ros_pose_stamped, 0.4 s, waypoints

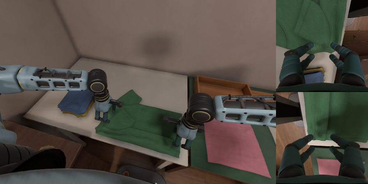R 313 -119 84, -11 1 -99, 99 -3 -11, 42, tips 19 -29 131, 19 29 131, -19 29 131, -19 -29 131. L 338 230 84, -11 0 -99, -99 3 11, 42, tips 18 29 131, 19 -29 131, -19 -29 132, -19 29 131. Base. Head 14 52. Camera 126 19 594, 60 15 -78, 25 -97 0
right_pose: {position: {x: 0.3134, y: -0.1187, z: 0.0841}, orientation: {x: -0.715, y: -0.697, z: 0.038, w: 0.041}}
right_gripper: {position: 0.0415}
right_thumb: {thumb_x: 0.0188, thumb_y: -0.0290, thumb_z: 0.1308}
right_index: {index_x: 0.0186, index_y: 0.0288, index_z: 0.1312}
right_middle: {middle_x: -0.0186, middle_y: 0.0288, middle_z: 0.1315}
right_ring: {ring_x: -0.0186, ring_y: -0.0288, ring_z: 0.1312}
left_pose: {position: {x: 0.3379, y: 0.2296, z: 0.0837}, orientation: {x: 0.697, y: -0.715, z: -0.040, w: 0.039}}
left_gripper: {position: 0.0417}
left_thumb: {thumb_x: 0.0182, thumb_y: 0.0289, thumb_z: 0.1314}
left_index: {index_x: 0.0186, index_y: -0.0290, index_z: 0.1315}
left_middle: {middle_x: -0.0186, middle_y: -0.0290, middle_z: 0.1315}
left_ring: {ring_x: -0.0186, ring_y: 0.0289, ring_z: 0.1311}
base: {forward: 0.0000, left: 0.0000, turn_left: 0.000}
head: {pan: 0.249, tilt: 0.899}

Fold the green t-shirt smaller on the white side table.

right_pose: {position: {x: 0.4266, y: -0.1224, z: 0.0805}, orientation: {x: -0.716, y: -0.698, z: 0.012, w: 0.017}}
right_gripper: {position: 0.0413}
right_thumb: {thumb_x: 0.0188, thumb_y: -0.0292, thumb_z: 0.1308}
right_index: {index_x: 0.0186, index_y: 0.0285, index_z: 0.1309}
right_middle: {middle_x: -0.0186, middle_y: 0.0290, middle_z: 0.1315}
right_ring: {ring_x: -0.0186, ring_y: -0.0290, ring_z: 0.1312}
left_pose: {position: {x: 0.4941, y: 0.1882, z: 0.0805}, orientation: {x: 0.698, y: -0.716, z: -0.015, w: 0.014}}
left_gripper: {position: 0.0418}
left_thumb: {thumb_x: 0.0182, thumb_y: 0.0290, thumb_z: 0.1314}
left_index: {index_x: 0.0186, index_y: -0.0296, index_z: 0.1314}
left_middle: {middle_x: -0.0186, middle_y: -0.0295, middle_z: 0.1315}
left_ring: {ring_x: -0.0186, ring_y: 0.0288, ring_z: 0.1311}
base: {forward: -0.0001, left: 0.0000, turn_left: 0.000}
